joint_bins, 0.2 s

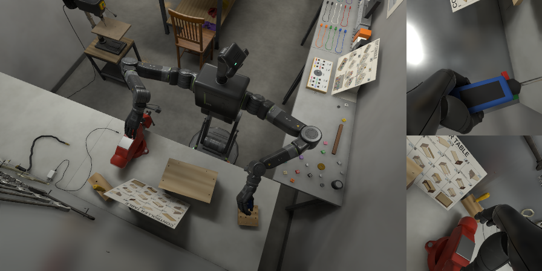R joints 121 73 -94 124 78 -89 46, 402 -328 332, 0 -17 -98, 100 0 0, 96, tips 15 -12 123, 21 105 124, 4 106 125, -13 107 121, -28 104 102. L joints 122 70 -123 114 36 -48 9, 550 387 282, 56 62 -55, -75 67 -2, 11, tips 15 -32 123, 21 -65 125, 4 -50 124, -12 -56 121, -28 -56 109. Torso joints 374. Base. Camera 710 220 1380, -37 -17 -91, -41 91 -1

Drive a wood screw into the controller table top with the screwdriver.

128 128 128 128 128 128 128 254 128 128 128 128 128 128 128 128 128 128 128 128 128 128 128 100 139 140 123 103 132 136 0 128 129 128 128 128 128 128 128 128 128 128 128 128 128 128 129 128 128 128
